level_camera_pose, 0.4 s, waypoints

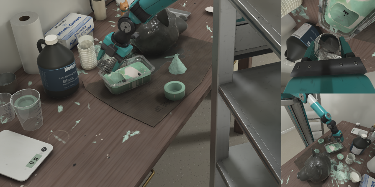R -190 964 1408, -49 87 8, 74 46 -49, 61. Camera 1098, -5 62 78, 100 8 0
R452741602451587508574546451061

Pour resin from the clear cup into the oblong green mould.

R452741602449586506573547451058
